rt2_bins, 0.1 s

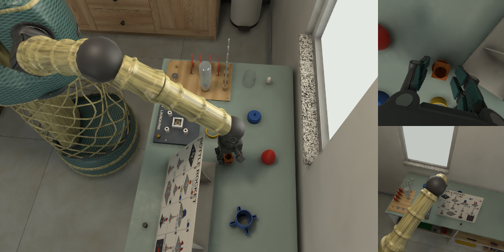R 738 -624 41, 0 0 -100, -100 -3 0, 58. Base. Camera 576 -1101 1236, 2 47 -88, 99 -16 -6

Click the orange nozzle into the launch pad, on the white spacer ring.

0 128 128 127 128 129 128 122 128 128 128
